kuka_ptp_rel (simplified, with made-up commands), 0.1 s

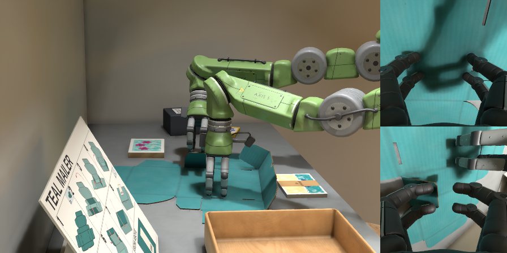R joints 2 35 36 20 73 -118 -58, 631 -78 62, -7 55 -83, -11 82 56, 27, tips 19 -22 130, 18 21 130, -18 21 130, -18 -21 130. L joints -19 10 53 36 42 -122 -21, 554 31 16, 1 -1 -100, -13 99 -1, 72, tips 19 43 145, 18 -44 145, -18 -43 145, -18 42 145. Torso joints 678. Base. Camera 354 1311 517, 20 -94 -26, -98 -21 2

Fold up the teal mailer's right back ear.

R: PTP_REL {A1 -0.72, A2 0.19, A3 -1.25, A4 0.42, A5 -0.51, A6 1.25, A7 -0.41}
R: GRIP(29.9)
R: SET_ring({ring_x 0.0, ring_y -1.0, ring_z 0.6})
L: PTP_REL {A1 0.00, A2 -0.12, A3 0.49, A4 -0.52, A5 -0.13, A6 0.23, A7 -0.13}
L: GRIP(74.9)
